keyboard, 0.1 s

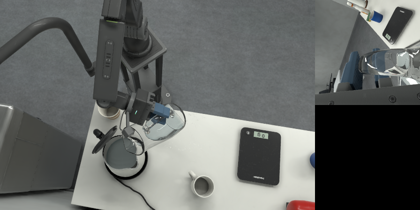R 21 802 197, 93 24 -28, -35 79 -50, 20. Camera 1140, 0 96 28, 100 0 0

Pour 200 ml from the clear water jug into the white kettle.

> a2 r3 s6 i1 e1 l2 x19
